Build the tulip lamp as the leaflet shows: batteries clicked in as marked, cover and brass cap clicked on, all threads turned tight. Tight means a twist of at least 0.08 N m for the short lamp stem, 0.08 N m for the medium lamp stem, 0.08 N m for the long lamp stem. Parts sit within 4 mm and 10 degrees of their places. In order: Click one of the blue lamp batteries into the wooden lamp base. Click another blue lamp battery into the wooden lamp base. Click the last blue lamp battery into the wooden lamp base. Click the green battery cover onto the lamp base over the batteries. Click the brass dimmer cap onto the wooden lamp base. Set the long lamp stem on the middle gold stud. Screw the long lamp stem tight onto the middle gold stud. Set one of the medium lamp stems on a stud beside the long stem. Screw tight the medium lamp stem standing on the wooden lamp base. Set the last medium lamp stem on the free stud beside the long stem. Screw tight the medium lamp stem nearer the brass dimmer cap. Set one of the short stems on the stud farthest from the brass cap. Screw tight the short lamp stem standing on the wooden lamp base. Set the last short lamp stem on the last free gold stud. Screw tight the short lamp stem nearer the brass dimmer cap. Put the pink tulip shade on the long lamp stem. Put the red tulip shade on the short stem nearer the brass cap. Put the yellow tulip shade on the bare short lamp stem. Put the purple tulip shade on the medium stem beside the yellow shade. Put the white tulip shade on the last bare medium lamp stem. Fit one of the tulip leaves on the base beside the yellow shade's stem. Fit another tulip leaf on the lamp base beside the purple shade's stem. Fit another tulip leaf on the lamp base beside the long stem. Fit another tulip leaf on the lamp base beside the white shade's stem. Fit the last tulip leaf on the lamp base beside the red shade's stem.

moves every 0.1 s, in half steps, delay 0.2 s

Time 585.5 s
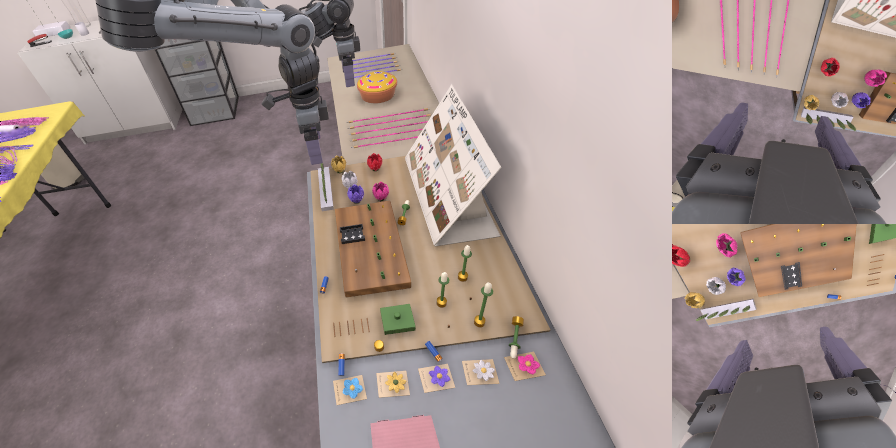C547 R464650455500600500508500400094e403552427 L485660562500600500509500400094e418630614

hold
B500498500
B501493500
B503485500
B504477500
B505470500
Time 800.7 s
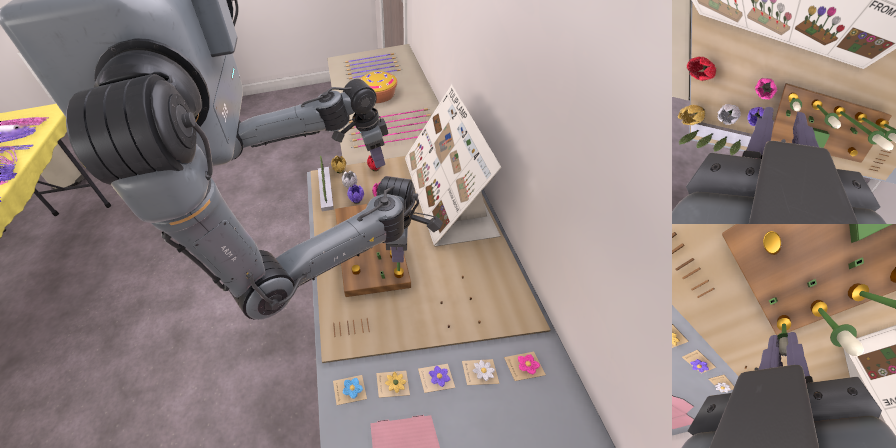C547 R509705408500600500525500597012e445641348 L503684480517598503518500402030e405640465

R500504500500614500500
R500504500500616500500
R499502502500614500500
R499502502502614501500
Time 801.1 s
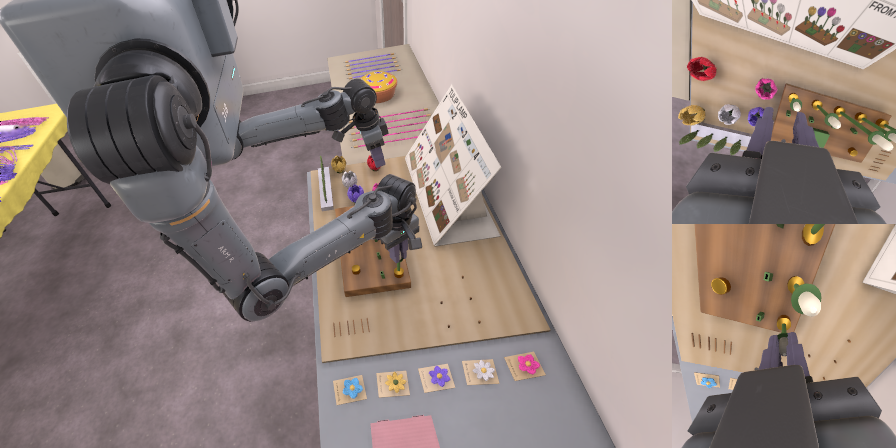C547 R509705408500600500590500543012e442641348 L503684480517598503518500402030e405640465

R500502500502616501500
R499502502500616500500 L500500500
R499500502501614498500
R499500502501614498500
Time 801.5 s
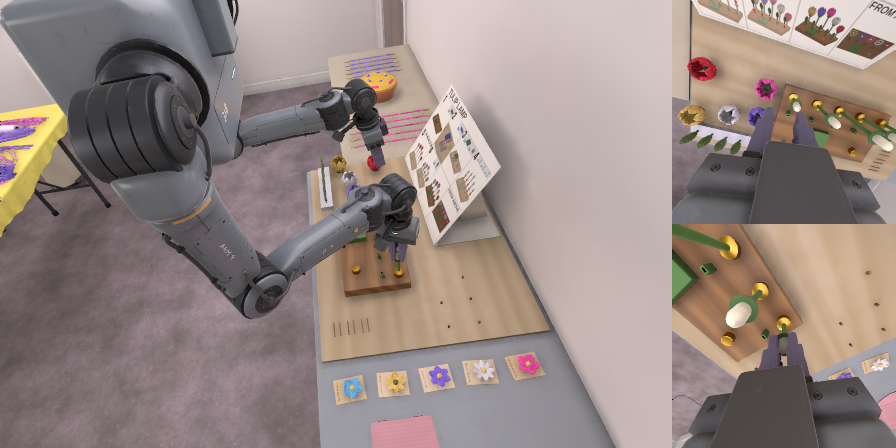C547 R509705408500600500591500458012e442641349 L503684480517598503518500402030e405640465

R499500502500614500500e506496525
R499500502501614498500
R499498502501606498500
R499498502500566500500
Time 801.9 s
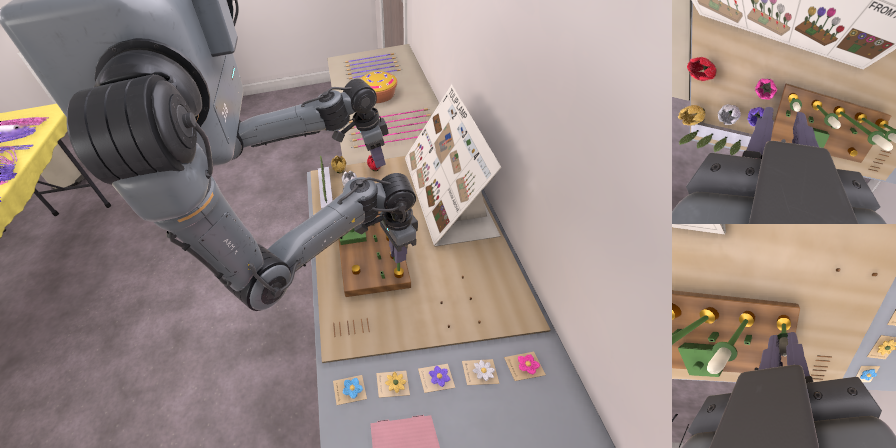C547 R509705408500600500527500404012e443640352 L503684480517598503518500402030e405640465

R499498502500524500500
hold
hold
R499498502500500500514
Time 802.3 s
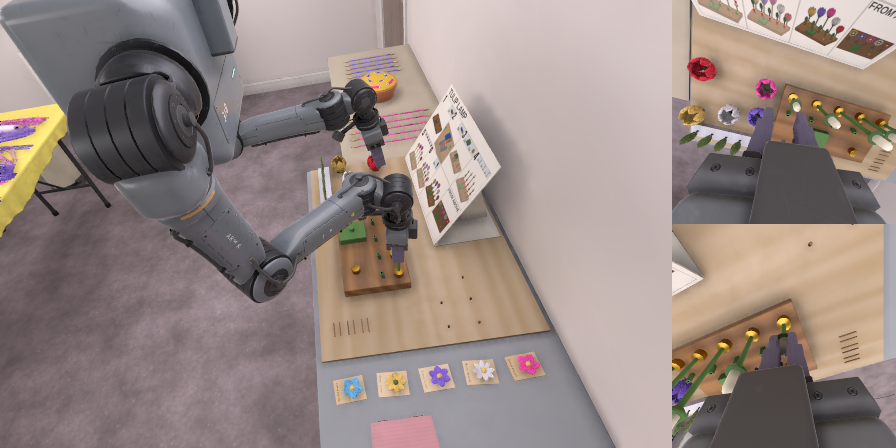C547 R509705408500600500486500401012e443640356 L503684480517598503518500402030e405640465

hold
hold
hold
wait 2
R501500498500474500500
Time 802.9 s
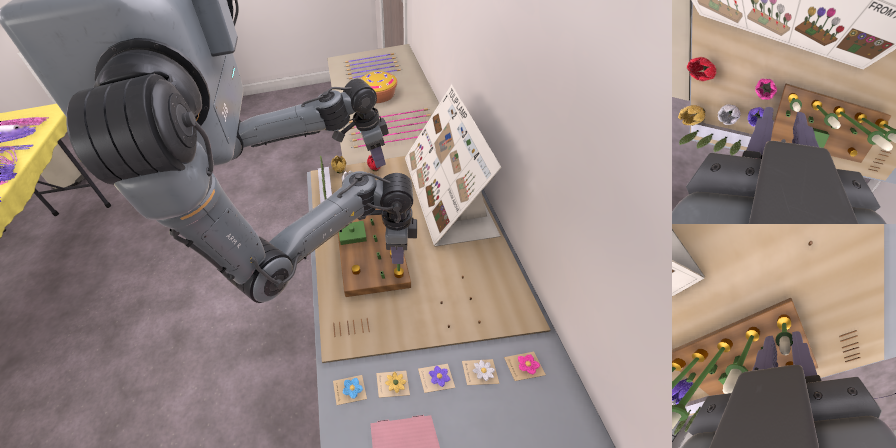C547 R509705408500600500486500401026e443640356 L503684480517598503518500402030e405640465

R501500498500428500500
R501502498500398500500
R501502498500390500500
R500500500502388501500
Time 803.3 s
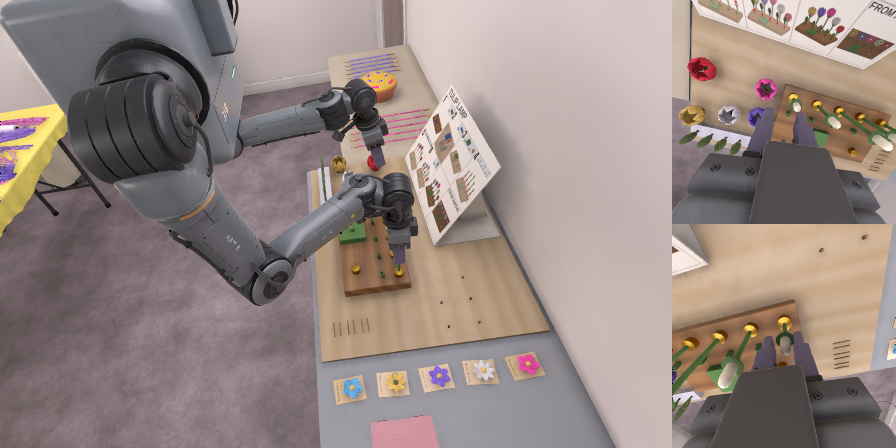C547 R509705408500600500522500403026e443640353 L503684480517598503518500402030e405640465

R498500499502388501500
R500500500500390500500
R500500500500390500500
R500500500500388500500
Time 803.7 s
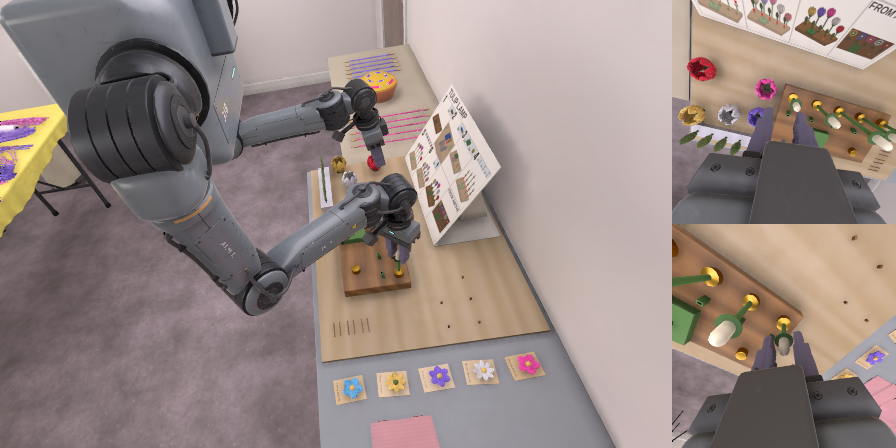C547 R509705408500600500589500454026e442641349 L503684480517598503518500402030e406640465

R500500500502388501500
R500500500502390501500
R502500501500390500500
R500500500500388500500
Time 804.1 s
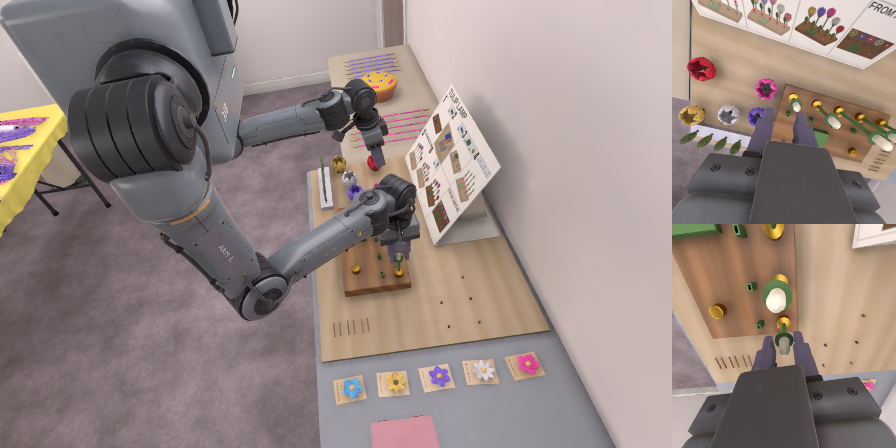C547 R509705408500600500596500528026e442641348 L503684480517598503518500402030e406640465

R500500500500388500500
R499500502502390501500e508500503
R500500500502390501500
R500500500500388500500
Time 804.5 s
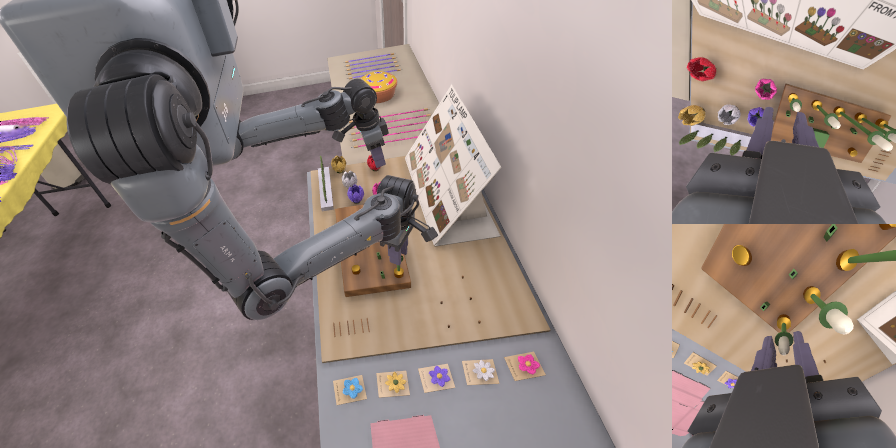C547 R509705408500600500532500595026e445641348 L503684480517598503518500402030e405640465

R503500500500388500500
R500500500499416502473
R499500502499462502500
hold
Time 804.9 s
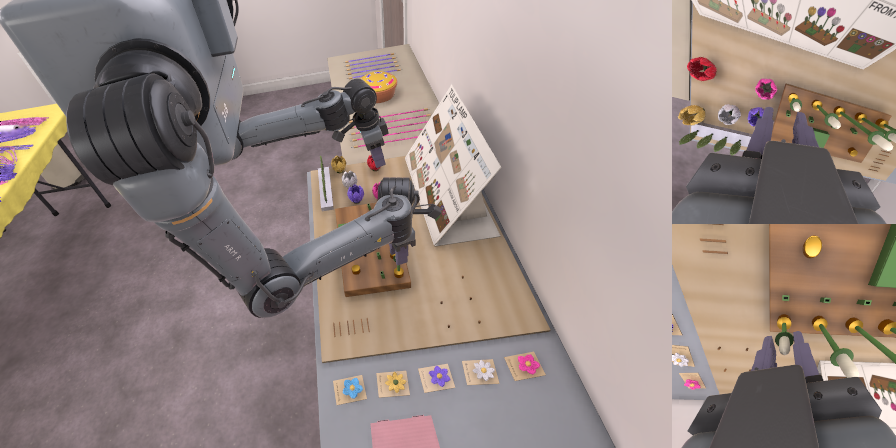C547 R510705408500600500451500587026e450640349 L503684480517598503518500402030e405640465

R500500500500500500500
hold
hold
R500500500500526500500
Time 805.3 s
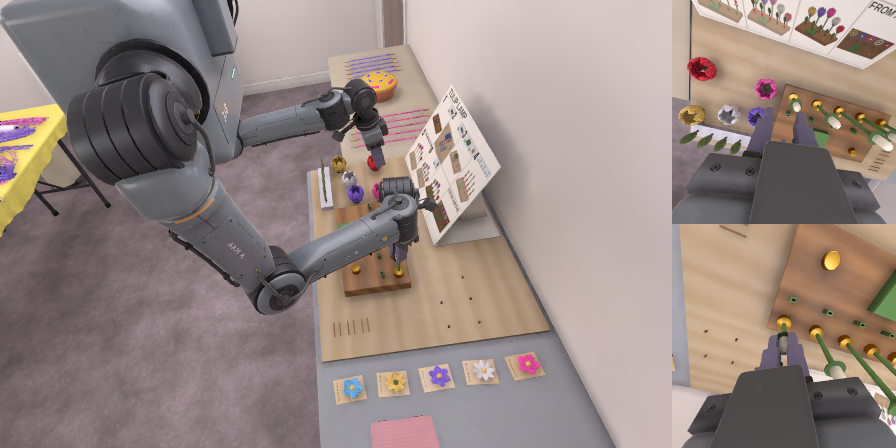C547 R509705408500600500443500582012e450640349 L503684480517598503518500402030e405640465

R500500500500572500500
R500500500501602498500
R500500500501610498500
R500500500500612500500
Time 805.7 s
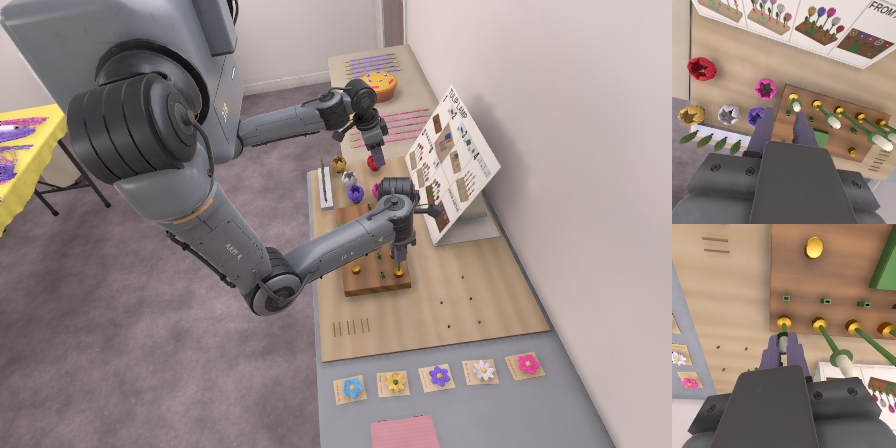C547 R509705408500600500476500597012e448640349 L503684480517598503518500402030e405640465

R500500500500612500500
R499500502500612500500
R499500502502612501500
R499500502502610501500
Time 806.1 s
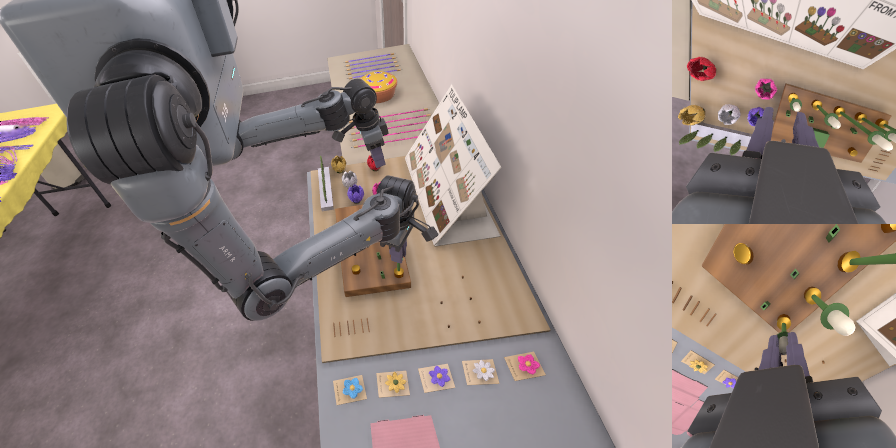C547 R509705408500600500558500581012e444641348 L503684480517598503518500402030e405640465

R500500503500610500500
R500500503500612500500
R500500503502612501500
R500500503501610498500
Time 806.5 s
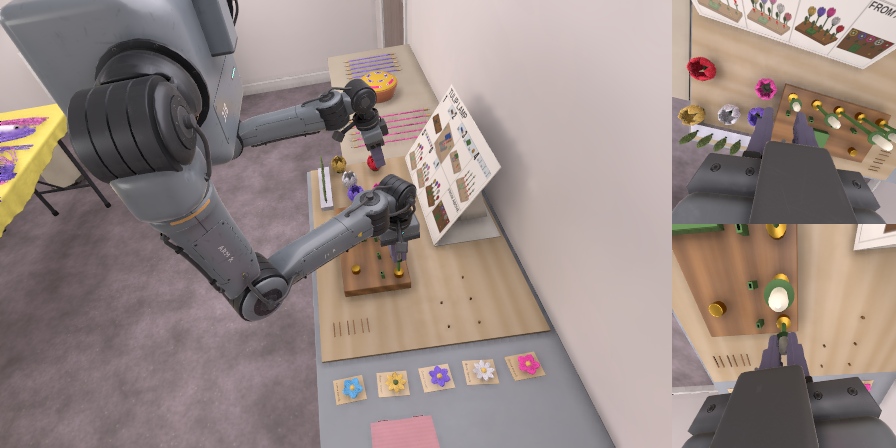C547 R509705407500600499600500509012e442641348 L503684480517598503518500402030e405640465

R500500503501612498500
R502500501501612498500e503498522
R502500501501610498500
R503500502501610498500
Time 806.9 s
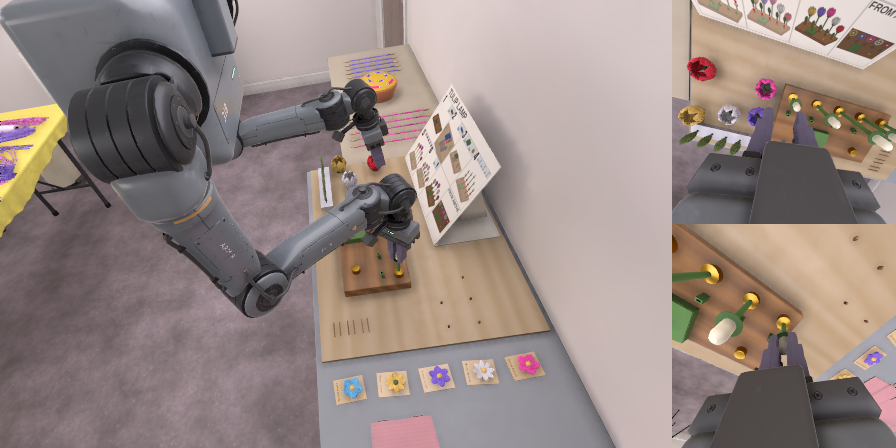C547 R509705408500600500571500430012e442641349 L503684480517598503518500402030e405640465

R503500502500612500500
R502500501500586500500
R502500501501540498500
hold
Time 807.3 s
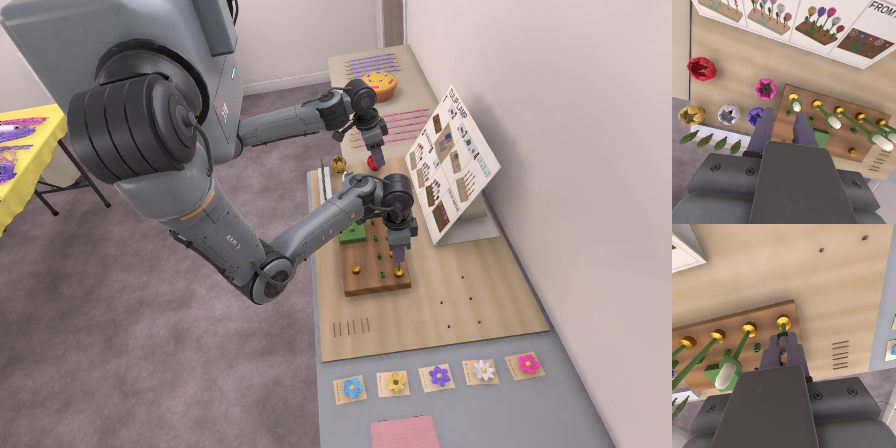C547 R509705408499600500496500400012e443640355 L503684480517598503518500402030e405640465

hold
hold
hold
R503500500500500500515
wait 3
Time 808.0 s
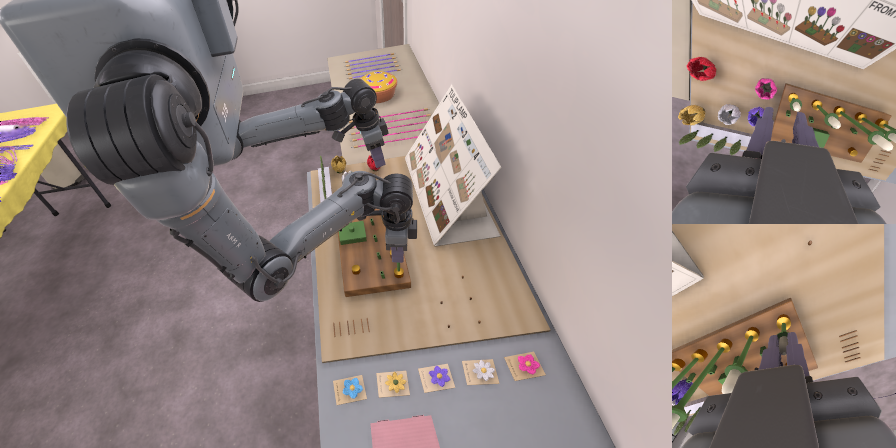C547 R509705408499600500486500401012e443640357 L503684480517598503518500402030e405640465

R499500502500492500500
R497500500500452500500
R498500499500410500500
R498500499500390500500
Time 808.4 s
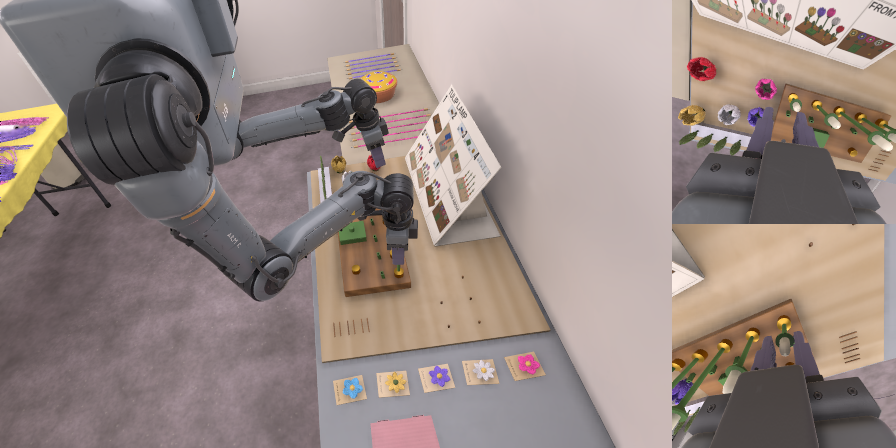C547 R509705408500600500494500400027e443640355 L503684480517598503518500402030e405640465

R500500500500388500500
R500500500500390500500
R498500499502388501500
R500500500502388501500
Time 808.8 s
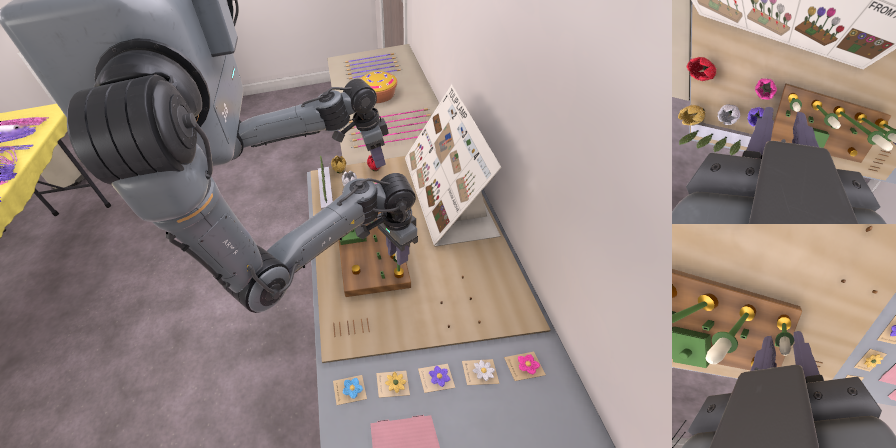C547 R509705408500600500569500428027e442641350 L503684480517598503518500402030e405640465

R500500500500390500500
R500500500500390500500
R500500500500388500500
R502500501502388501500
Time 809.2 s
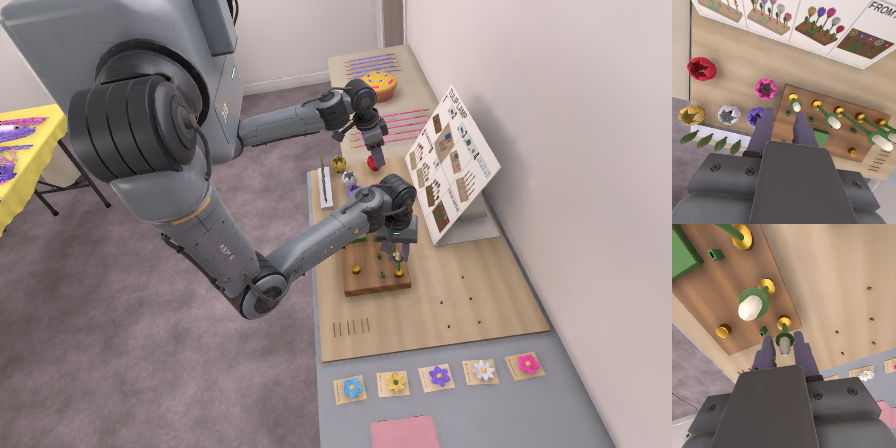C547 R509705408500600500600500506027e441641348 L503684480517598503518500402030e405640465

R502500501502388501500
R500500500500390500500
R498500499500390500500
R500500500500388500500
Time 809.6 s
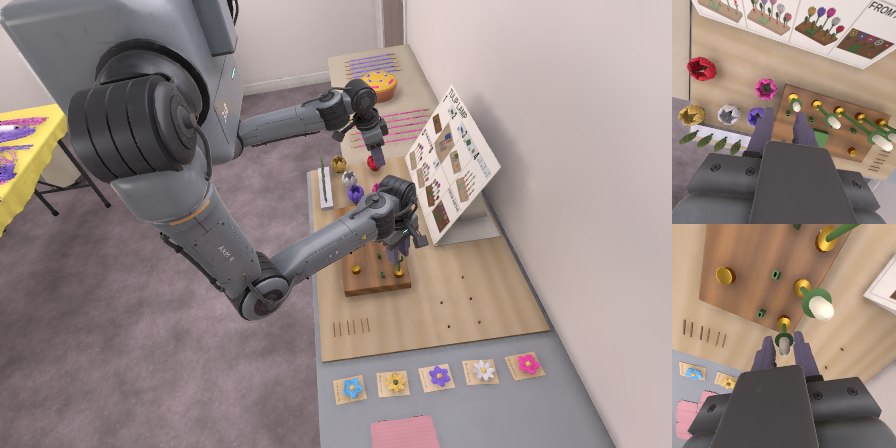C547 R509705408500600500568500573027e443641348 L503684480517598503518500402030e405640465

R502500501502388501500e515498504
R500500500500390503500
R499500502499398502473
R502500501500436500500
